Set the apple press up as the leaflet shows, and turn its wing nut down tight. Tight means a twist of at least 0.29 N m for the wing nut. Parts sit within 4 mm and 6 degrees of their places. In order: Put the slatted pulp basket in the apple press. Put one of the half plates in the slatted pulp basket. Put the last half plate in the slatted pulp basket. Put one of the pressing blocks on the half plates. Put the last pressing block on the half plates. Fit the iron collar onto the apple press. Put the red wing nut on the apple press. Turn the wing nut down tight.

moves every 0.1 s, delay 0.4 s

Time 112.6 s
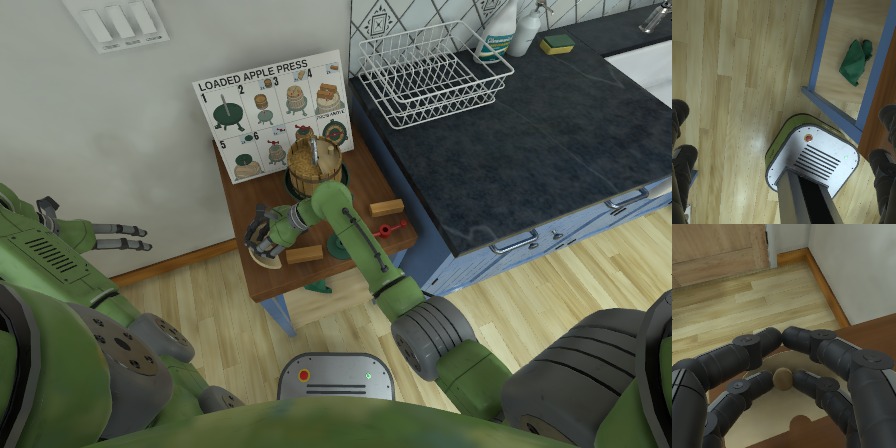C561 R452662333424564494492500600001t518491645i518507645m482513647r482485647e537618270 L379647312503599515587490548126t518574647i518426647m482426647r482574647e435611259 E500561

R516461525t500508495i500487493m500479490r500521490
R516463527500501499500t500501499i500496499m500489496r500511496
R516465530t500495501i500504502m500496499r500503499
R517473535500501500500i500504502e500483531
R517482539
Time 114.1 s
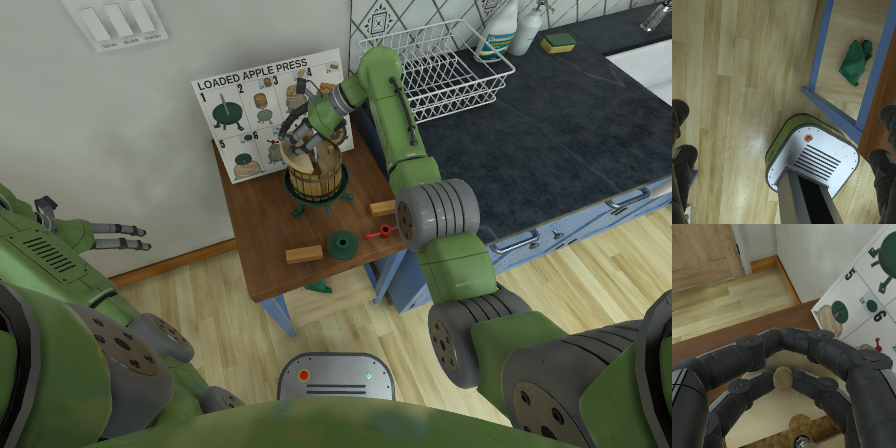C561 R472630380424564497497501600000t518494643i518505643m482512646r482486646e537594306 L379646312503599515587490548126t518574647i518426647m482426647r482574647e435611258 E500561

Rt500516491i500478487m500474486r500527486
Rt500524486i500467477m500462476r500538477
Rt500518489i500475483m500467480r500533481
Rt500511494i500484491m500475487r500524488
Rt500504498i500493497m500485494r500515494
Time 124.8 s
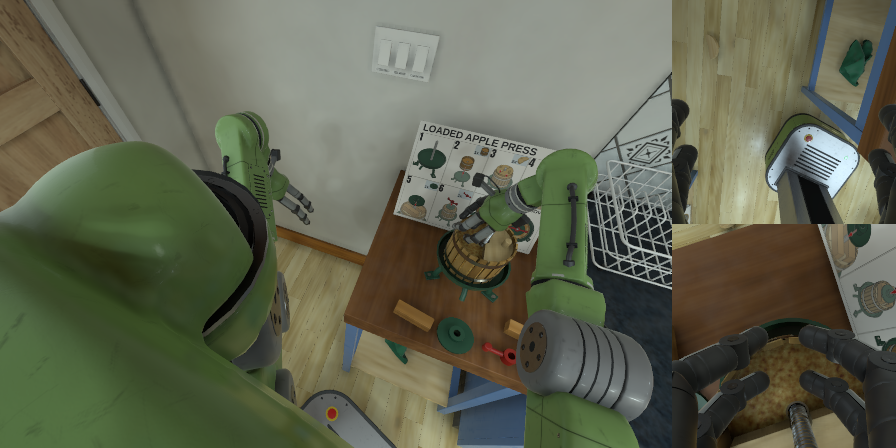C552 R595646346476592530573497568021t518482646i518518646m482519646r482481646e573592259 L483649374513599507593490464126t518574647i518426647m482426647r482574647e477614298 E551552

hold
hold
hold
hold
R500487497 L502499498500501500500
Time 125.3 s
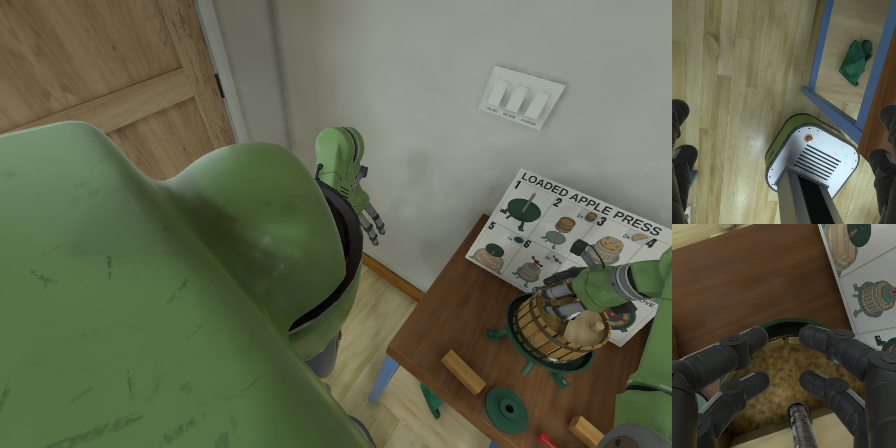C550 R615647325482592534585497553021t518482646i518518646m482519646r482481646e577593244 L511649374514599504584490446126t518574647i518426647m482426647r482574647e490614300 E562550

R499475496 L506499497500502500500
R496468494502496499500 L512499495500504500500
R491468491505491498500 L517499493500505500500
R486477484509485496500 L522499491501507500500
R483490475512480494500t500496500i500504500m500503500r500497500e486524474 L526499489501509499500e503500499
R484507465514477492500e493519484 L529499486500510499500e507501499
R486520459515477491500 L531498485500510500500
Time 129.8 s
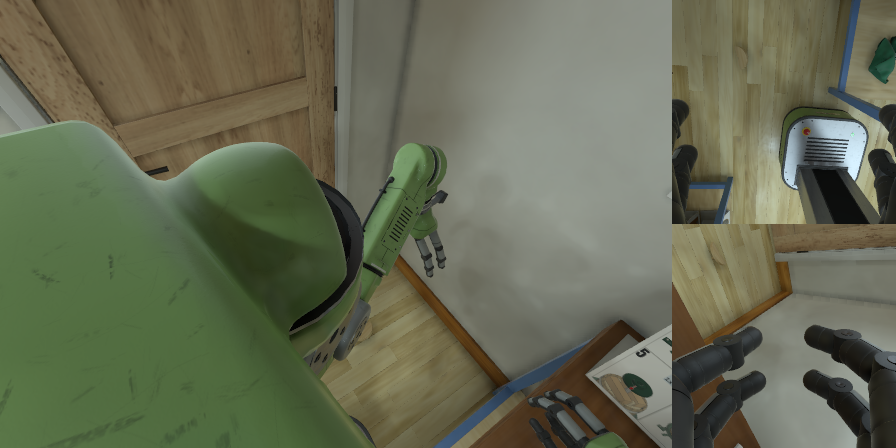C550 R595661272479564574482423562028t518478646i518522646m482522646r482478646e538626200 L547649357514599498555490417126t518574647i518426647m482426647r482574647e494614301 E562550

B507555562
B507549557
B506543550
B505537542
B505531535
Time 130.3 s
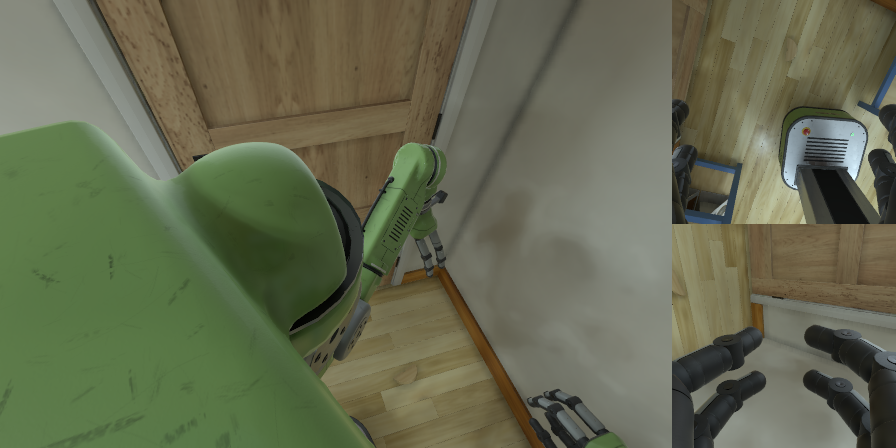C550 R596661272479565573482424562028t518478646i518522646m482522646r482478646e538626198 L547649356515599498555490417126t518574647i518426647m482426647r482574647e495614299 E562550

B504523526
B502515517
B501507508
hold
hold
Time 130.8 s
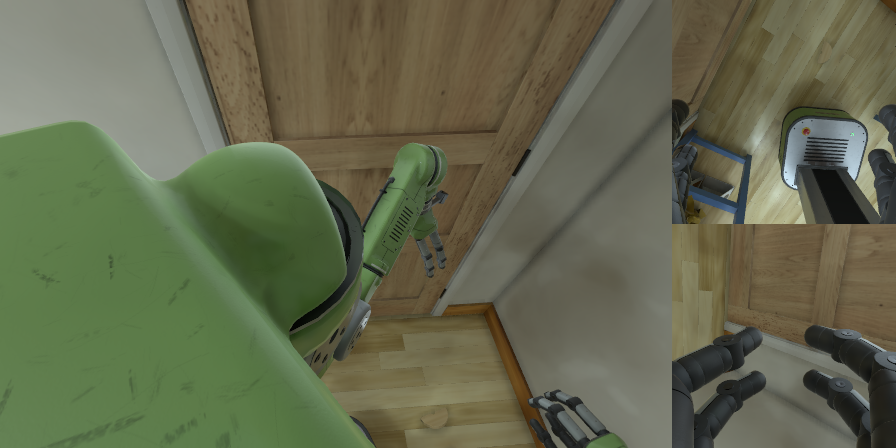C550 R596660272479565573482424562028t518478646i518522646m482522646r482478646e539626196 L547649356515599498555490417126t518574647i518426647m482426647r482574647e498614297 E562550

hold
hold
hold
E495501
E477504
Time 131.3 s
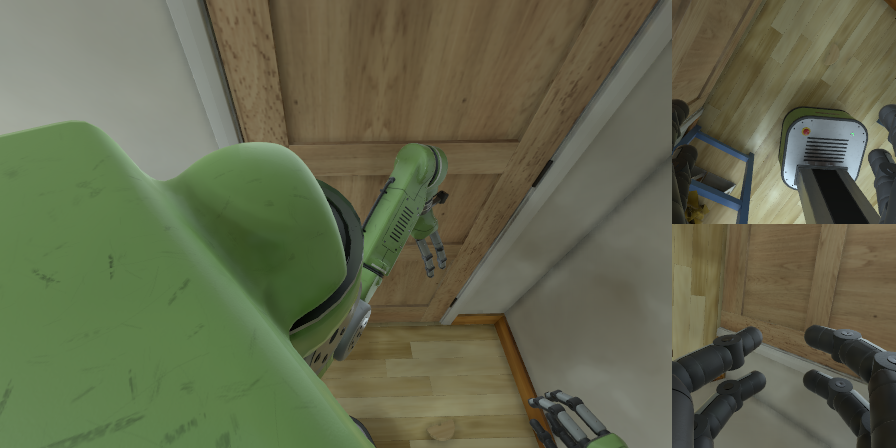C550 R596661272479564574482423562028t518478646i518522646m482522646r482478646e539626196 L547649357515599498555490417126t518574647i518426647m482426647r482574647e498614298 E562550

E447510
E413517
E384523
E365526
E359527
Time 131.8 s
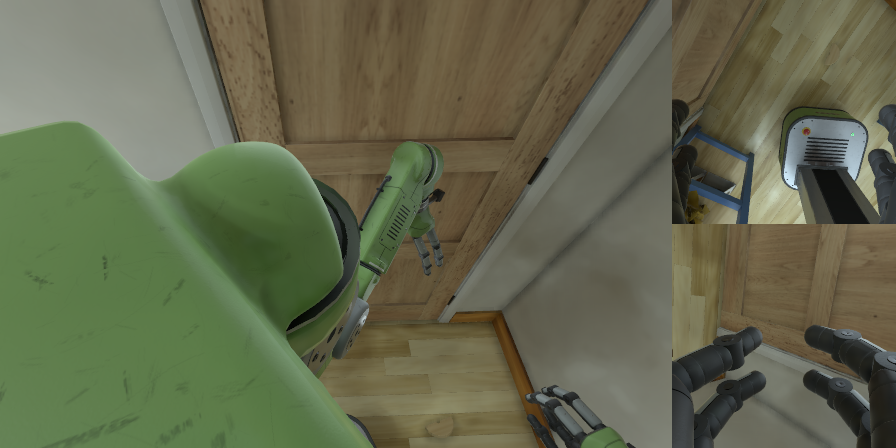C551 R594660277475564572479424561028t518478646i518522646m482522646r482478646e541626197 L540649359515599498559490420126t518574647i518426647m482426647r482574647e495614297 E559551

E365526
E384522
E414517
E450510
hold
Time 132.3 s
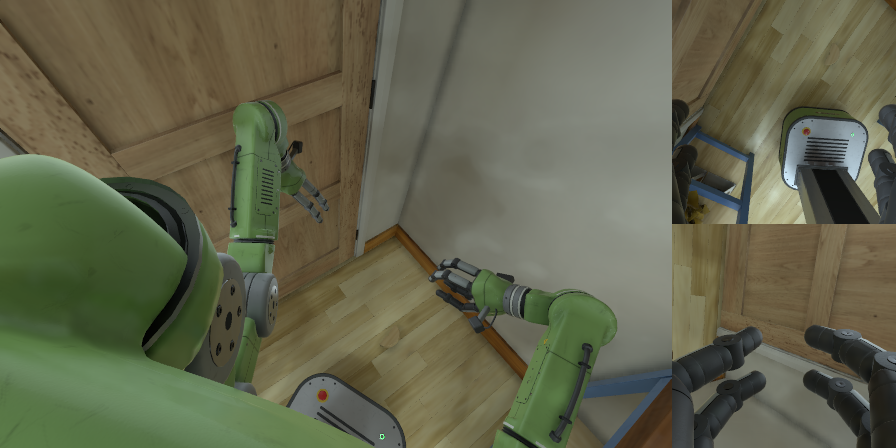C558 R546658327436564542446423536028t518478646i518522646m482522646r482478646e553624231 L455647359512599508596490472126t518574647i518426647m482426647r482574647e456612283 E522558

hold
hold
hold
hold
hold
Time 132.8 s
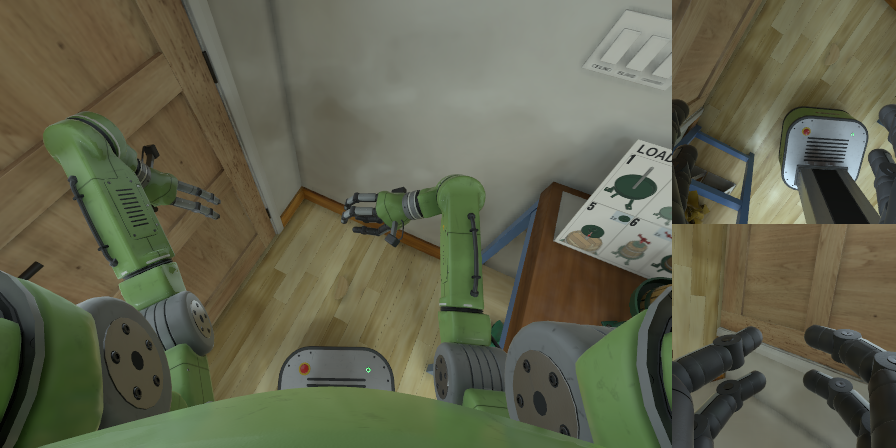C562 R509657339425564516437423514028t518478646i518522646m482522646r482478646e550623252 L412645336509599512599490509126t518574647i518426647m482426647r482574647e441611265 E500562

R501500499 L501500499
R501504499e500504500 L501504499e500504500
R500510499e500511500 L500510499e500511500
R500517499e500518500 L500517499e500518501
R500523499e500522500 L500522499e500522500
R500527499e500523500 L501526499e500525500
R501526499e500523500 L501525499e500525500
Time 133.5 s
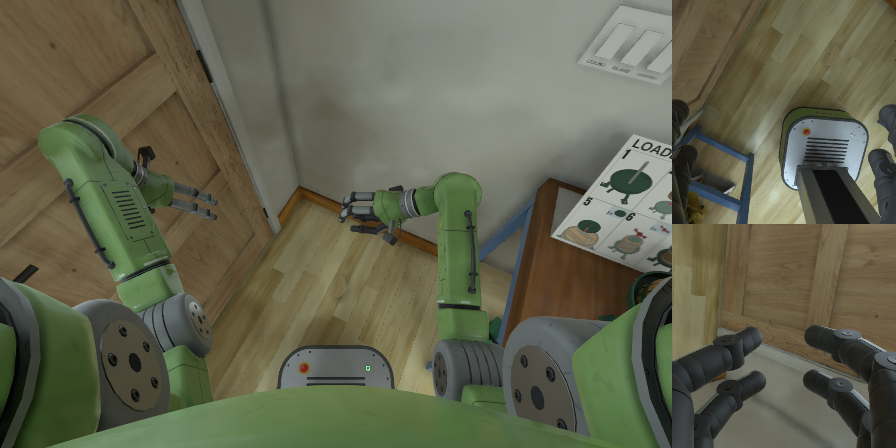C562 R509657339425564516437423514028t518478646i518522646m482522646r482478646e550623252 L411646335509599512599490509126t518574647i518426647m482426647r482574647e441611265 E500562

R501523499e500523500 L500523499e500523500
R500520499e500522500 L500520499e500521500
R500520499e500522500 L500520499e500521501
R501521499e500522500 L500521499e500522500
R501521499e500522501 L501522499e500522500
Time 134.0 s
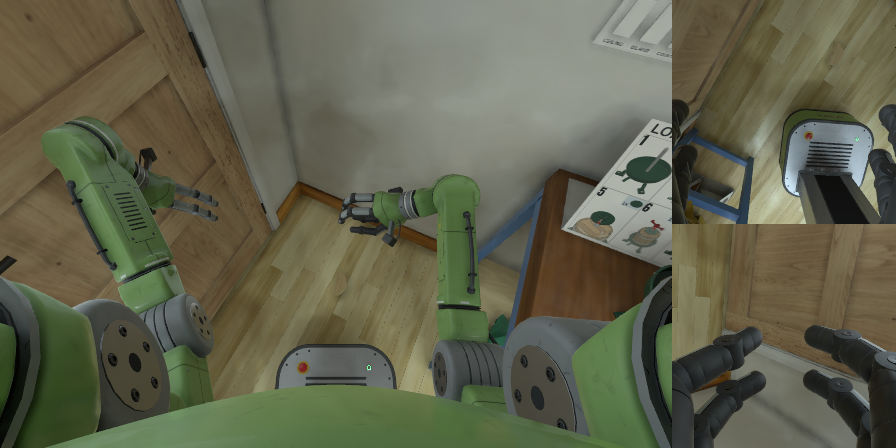C562 R509659339425564516437423514028t518478646i518522646m482522646r482478646e550623252 L411647335509599512599490509126t518574647i518426647m482426647r482574647e441611264 E500562

R500521499e500522501 L501521499e500522500
R500518499e500521501 L500517499e500520501
R500512499e500517501 L500511499e499515501
hold
hold
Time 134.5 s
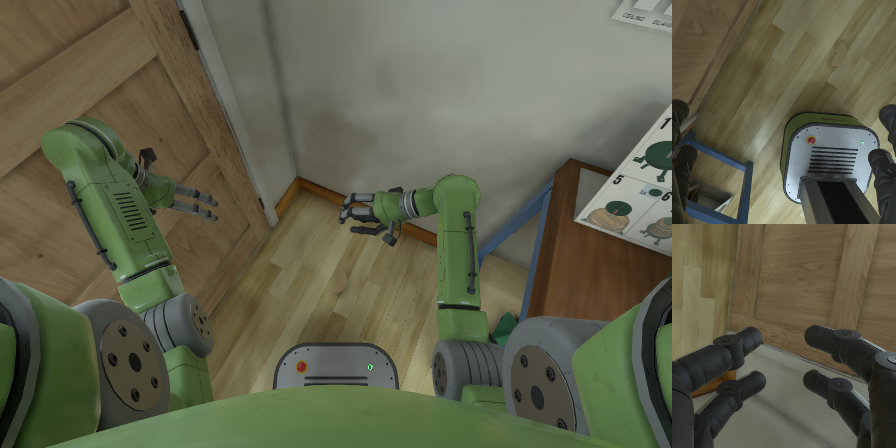C562 R509659339425564516437423514028t518478646i518522646m482522646r482478646e550623252 L411647335509599512599490509126t518574647i518426647m482426647r482574647e441611264 E500562

hold
hold
hold
R501502500e500503501 L500502499e500503500
R501508499e500509500 L500509499e500509500
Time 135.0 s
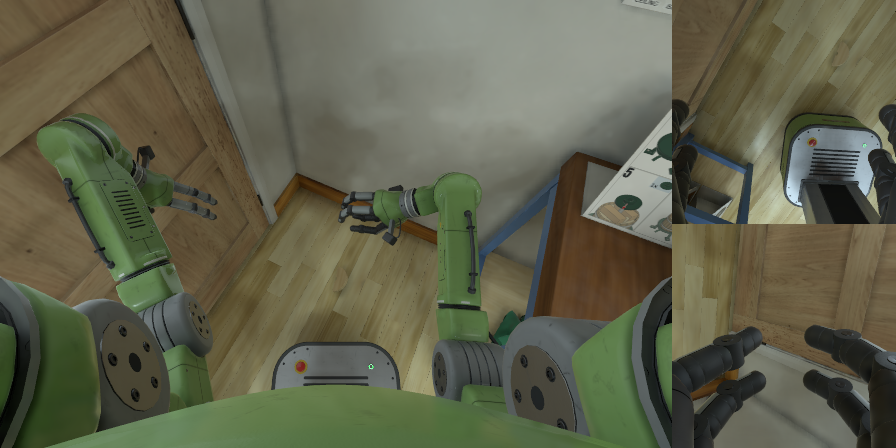C562 R509657339425564516437423513028t518478646i518522646m482522646r482478646e550623252 L411646335509599512599490509126t518574647i518426647m482426647r482574647e441611265 E500562

R500514499e500515500 L501515499e500515500
R500516499e500516500 L501515499e500516500
R500511500e500512501 L500510500e500512501
hold
R500500499 L500500499
hold
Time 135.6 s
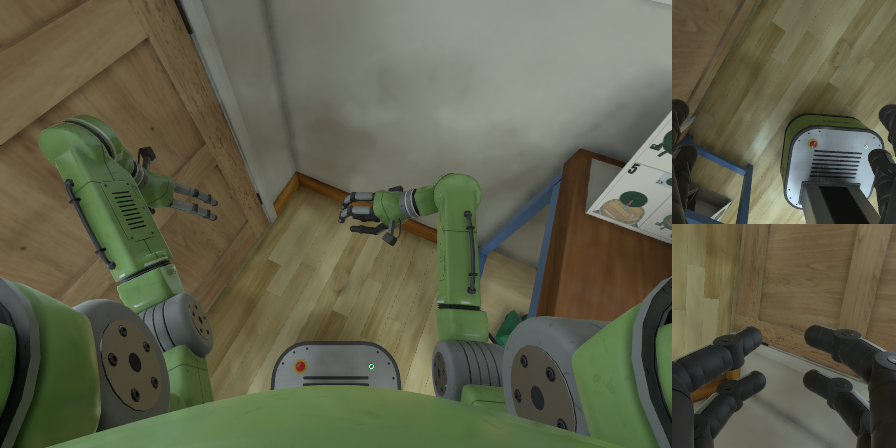C562 R509658339425564516437423514028t518478646i518522646m482522646r482478646e550623252 L411646335509599512599490509126t518574647i518426647m482426647r482574647e441611264 E500562

hold
hold
R505510506
R510522514500500501500
R514532521
R517539525501500501500
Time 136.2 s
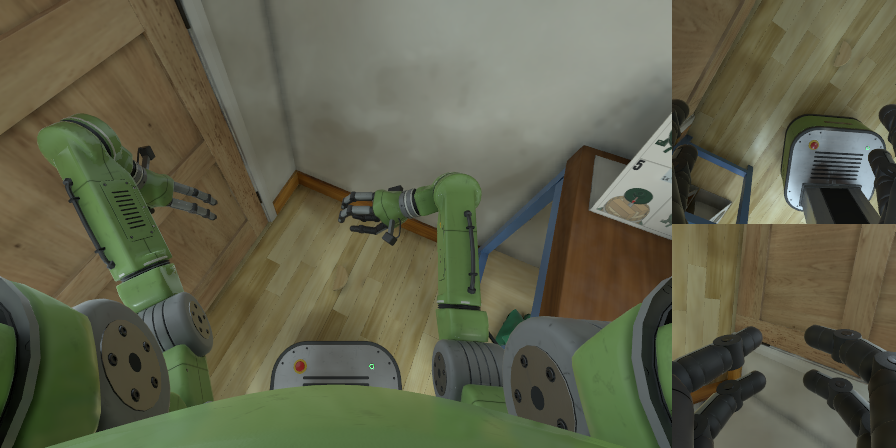C562 R509657339425564516437423513028t518478646i518522646m482522646r482478646e550623252 L411646335509599512599490509126t518574647i518426647m482426647r482574647e441611265 E500562

R518541527
R518540526501501501500
R515533521
R511524514501501500500
R506512507
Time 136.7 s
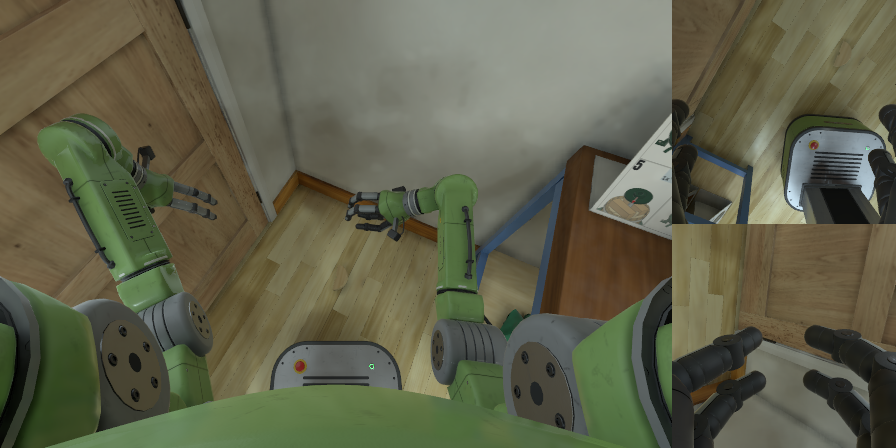C562 R515673349424563515439422513028t518478646i518522646m482522646r482478646e552627265 L411646335509599512599490509126t518574647i518426647m482426647r482574647e441611265 E500562

hold
hold
hold
hold
hold
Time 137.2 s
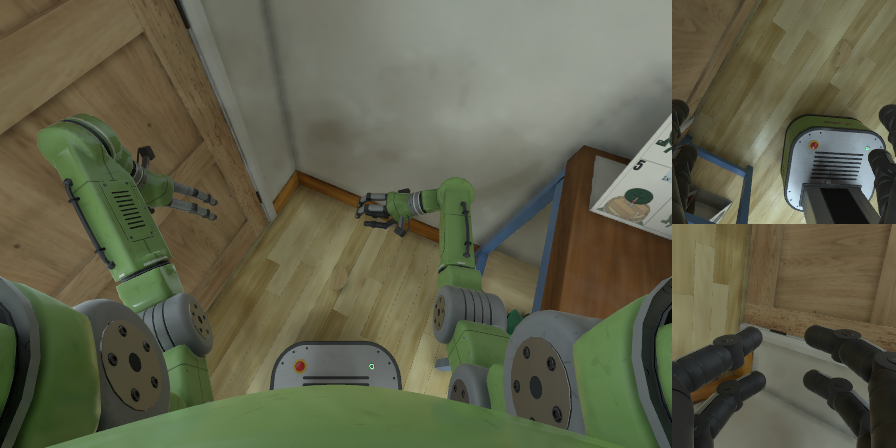C562 R521686357423561516440421513028t518478646i518522646m482522646r482478646e555628274 L411646335509599512599490509126t518574647i518426647m482426647r482574647e440611264 E500562

R500500500 L501500499
R500502499e500503501 L501503499e500503500
R500506499e500507501 L500506499e500506500
R500509499e500510501 L500509499e500510501
R500512500e500513501 L500512499e500513501
R500515499e500516501 L500515499e500516501
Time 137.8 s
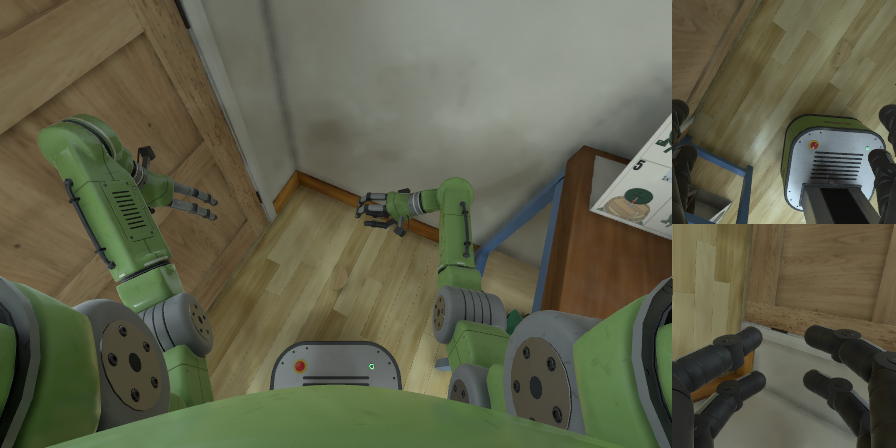C562 R521686358423562517440421513028t518478646i518522646m482522646r482478646e555628274 L411646335509599512599490509126t518574647i518426647m482426647r482574647e441611264 E500562

R500518499e500517501 L500518499e500518500
R500521499e500518502 L500520499e500519500
R500521499e500519502 L500521499e500520500
R500520499e500519501 L500520499e500520500
R500519499e500519501 L501519499e500520501
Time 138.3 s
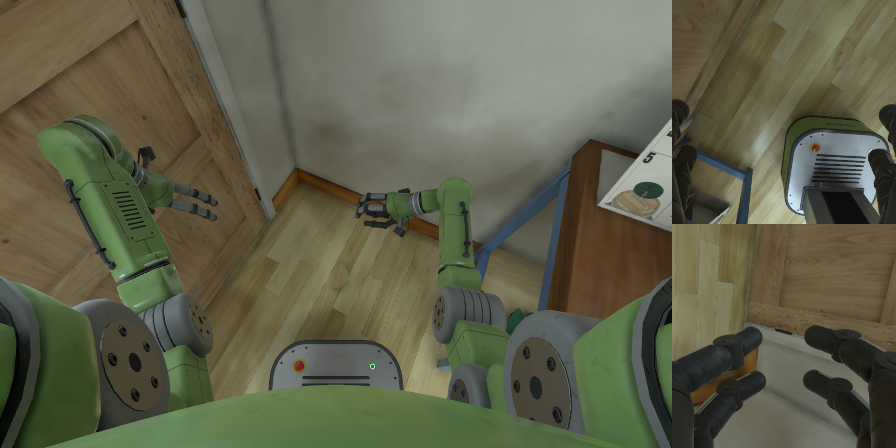C562 R521687358423562517440421513028t518478646i518522646m482522646r482478646e555628274 L411646335509599512599490509126t518574647i518426647m482426647r482574647e441611264 E500562

R500518499e500519501 L501519499e500520501
R501518499e500520501 L500518500e500519501
R501519500e500520501 L500518500e500519501
R500519500e500520501 L500519499e500520500
R500520499e500520501 L500520499e500520500
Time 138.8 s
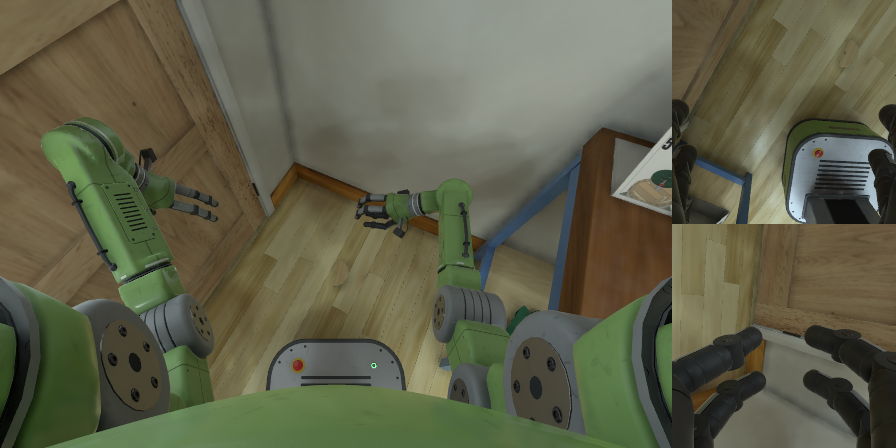C562 R520688357423562516440421513028t518478646i518522646m482522646r482478646e555628274 L411647335509599512599490509126t518574647i518426647m482426647r482574647e441612264 E500562

R500519499e500520501 L500519499e500520500
R500519499e500520501 L500519499e500520500
R500519499e500520501 L500519499e500520501
R500519499e500520501 L500519499e500520501
R500518500e500520501 L501518499e500519501
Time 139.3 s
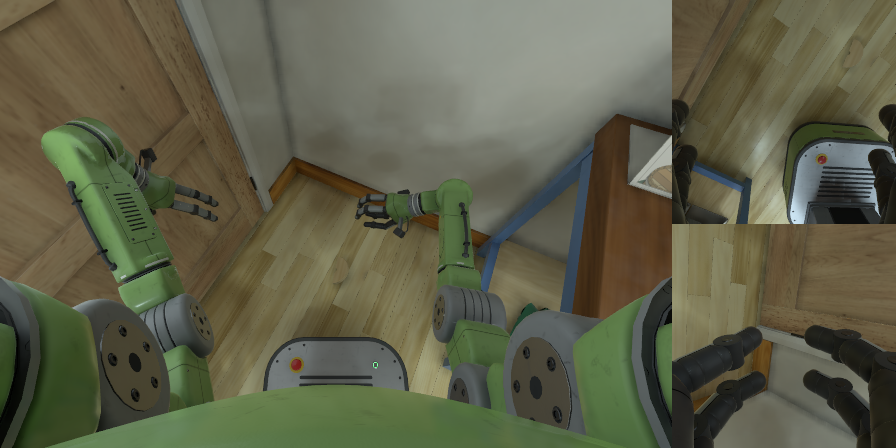C562 R521688358423562516440421513028t518478646i518522646m482522646r482478646e555628274 L411647335509599512599490509126t518574647i518426647m482426647r482574647e441612264 E500562

R500518500e500519501 L501518499e500519501
R500518499e500519501 L500519499e500519501
R500519499e500519501 L500519500e500519501
R500519499e500519501 L500518500e500519501
R500519500e500519501 L500519499e500519500
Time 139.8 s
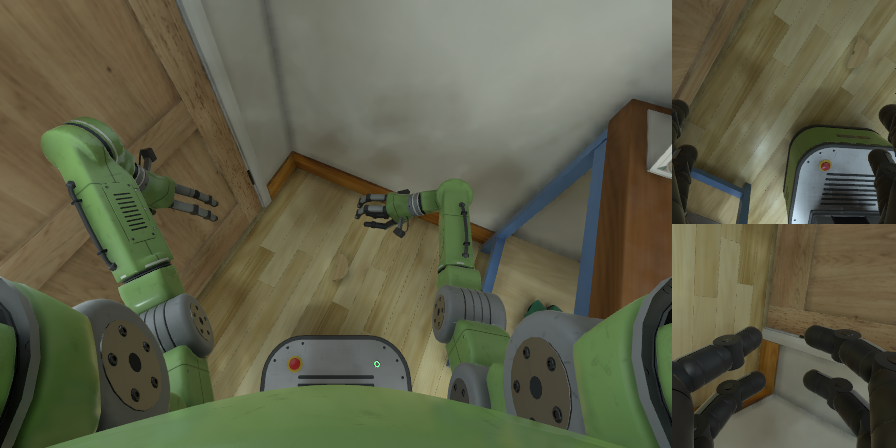C562 R521687358423562517440421513028t518478646i518522646m482522646r482478646e555628274 L411647335509599512599490509126t518574647i518426647m482426647r482574647e441612264 E500562

R500517500e500519501 L500517499e500518500
R500517499e500519501 L500517499e500518501
R500518499e500519501 L500518499e500519501
R500519499e500519501 L500519499e500520501
R501519500e500519501 L500519500e500519501
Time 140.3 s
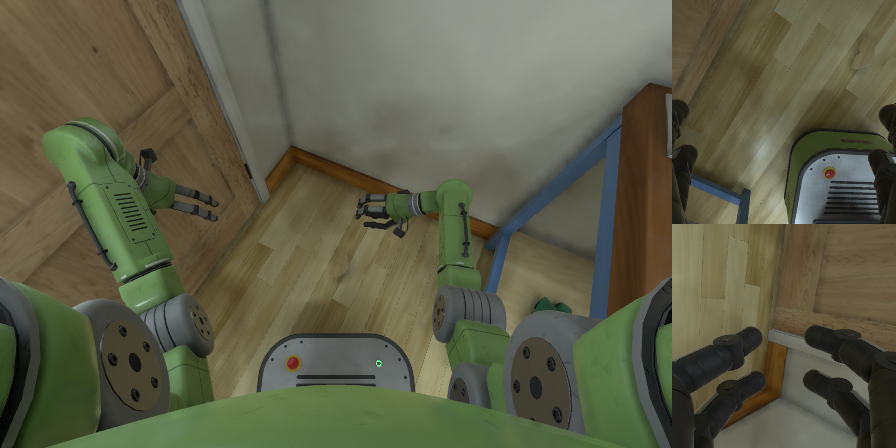C562 R521687358423562517440421513028t518478646i518522646m482522646r482478646e555628274 L411647335509599512599490509126t518574647i518426647m482426647r482574647e441612264 E500562

R501519500e500519501 L500518500e500519500
R500518500e500519501 L501518499e500519500
R500518499e500519500 L501518499e500519500
R500517499e500519500 L500518500e500519501
R500517499e500519501 L500517500e500518501
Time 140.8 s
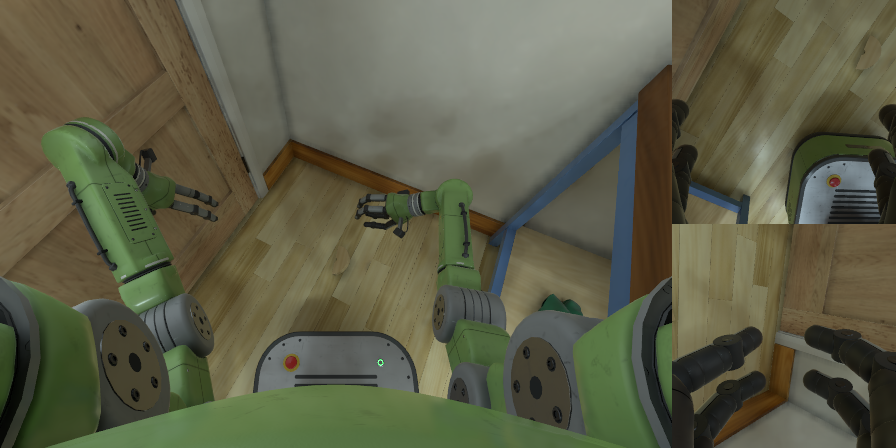C562 R521688358423562517440421513028t518478646i518522646m482522646r482478646e555628274 L411647335509599512599490509126t518574647i518426647m482426647r482574647e441612264 E500562

R500517499e500518501 L500517499e500518500
R500517500e500517501 L500517499e500518500
R500518500e500518501 L500518499e500518500
R500518499e500518501 L500517500e500518500
R500517499e500518501 L500517499e500518500
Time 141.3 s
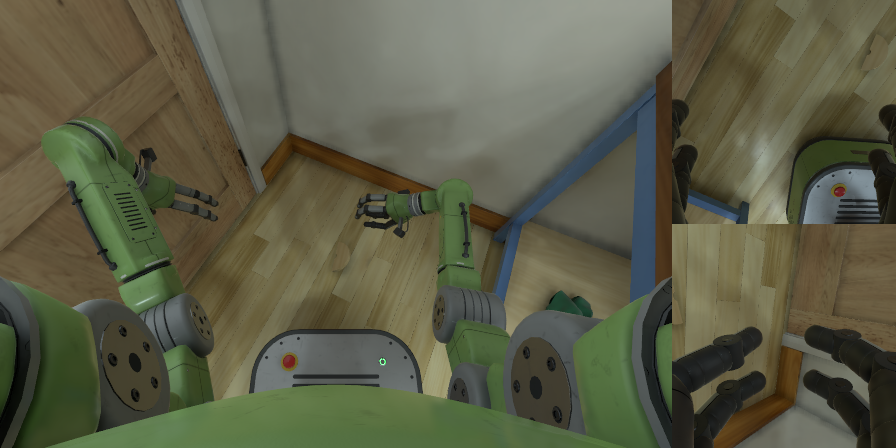C562 R521687357423562516440421513028t518478646i518522646m482522646r482478646e555628274 L411647335509599512599490509126t518574647i518426647m482426647r482574647e441612264 E500562

R500517500e500518501 L500518499e500518500
R500517500e500518501 L500517500e500518500
R500516500e500518501 L501516500e500517501
R500517499e500518500 L501516499e500518500
R500518499e500518501 L500518499e500518500
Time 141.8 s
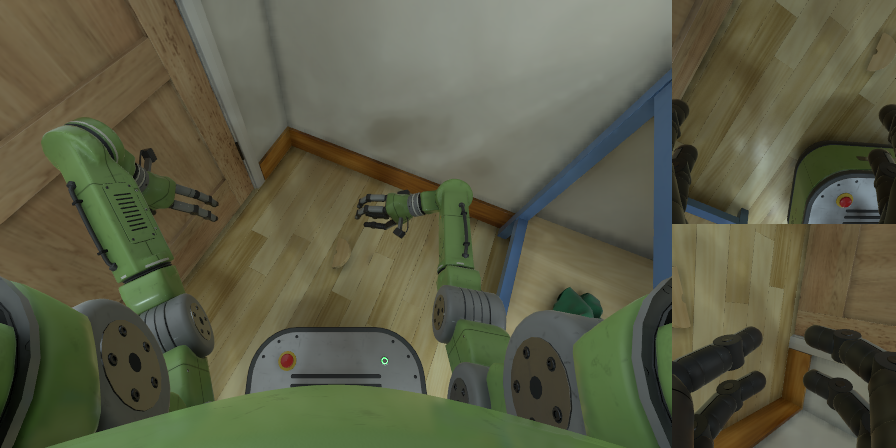C562 R521688358423562516440421513028t518478646i518522646m482522646r482478646e555629274 L411648335509599512599490509126t518574647i518426647m482426647r482574647e441612264 E500562

R500517500e500517501 L500518500e500518500
R500516500e500517501 L500517500e500517501
R500516500e500517501 L500516499e500517500
R500515499e500517500 L500514499e500516500
R500511499e500516500 L500511499e499514501
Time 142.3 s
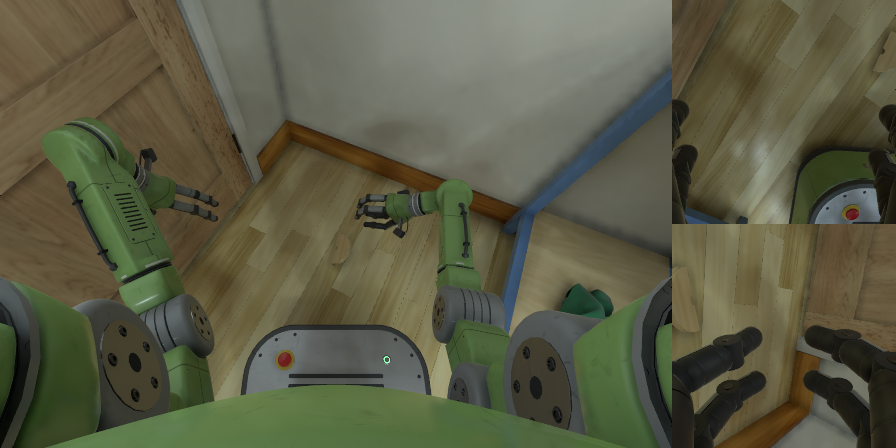C562 R521688358423562516440421513028t518478646i518522646m482522646r482478646e555629274 L411648335509599512599490509126t518574647i518426647m482426647r482574647e441612264 E500562

R500508500e500513500 L500508500e499511502
R500505500e500508500 L500504500e499507501
Le500503501
L500500499
hold
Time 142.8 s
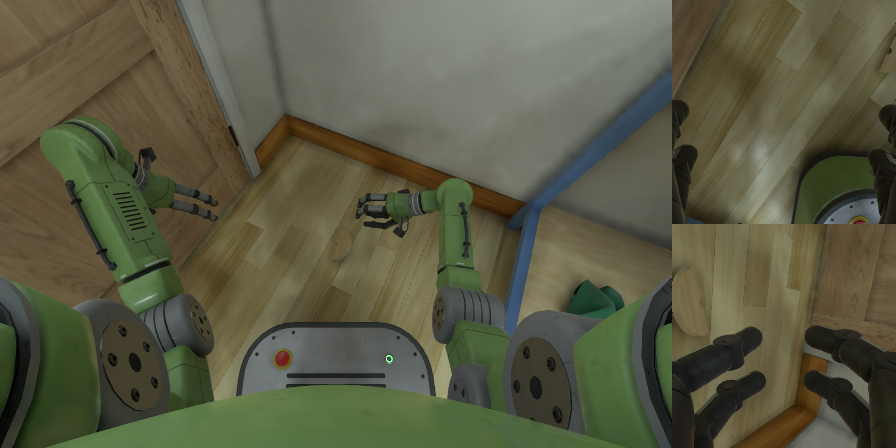C562 R521686358423562517440421513028t518478646i518522646m482522646r482478646e555629274 L411646335509599512599490509126t518574647i518426647m482426647r482574647e441611265 E500562

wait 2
R500501500e500502501 L500502500e500501501
R500506500e500507501 L500507500e500506501
R500514499e500512501 L501513500e500513500
R500520499e500515502 L500519499e501518499
R501519500e500516502 L500519499e500518499
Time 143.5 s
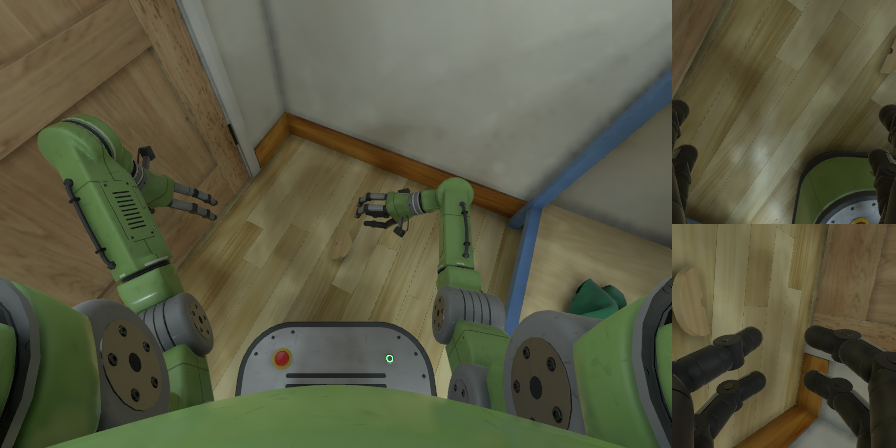C562 R520686358423562517440421513028t518478646i518522646m482522646r482478646e555629274 L411646335509599512599490509126t518574647i518426647m482426647r482574647e441611265 E500562

R501517500e500517501 L500518500e500517500
R500516500e500517500 L500516500e500517500
R500517500e500517501 L500517499e500518500
R500517500e500517501 L500517499e500518500
R500516500e500517500 L500516500e500517500
